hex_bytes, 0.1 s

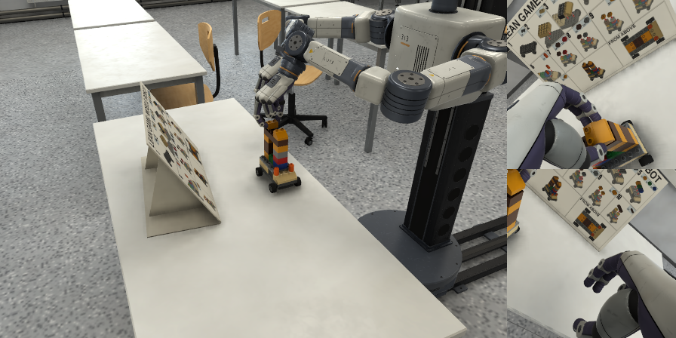R 50 531 1294, 0 100 0, -93 0 -38, 43, tips 15 17 124, 24 76 126, 7 76 125, -10 40 66, -21 39 60. L 38 516 1085, 8 100 -2, 91 -6 40, 26, tips 15 -26 124, 24 -67 125, 7 -67 125, -10 -42 56, -22 -42 51. Base. Camera 1455, -1 53 85, 100 2 0

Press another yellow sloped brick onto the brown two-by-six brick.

8008008008008008008C18008008008008008008008008008008008008008008008007FE80D800800800E35800800800800800800800800800800800800800800800800800800
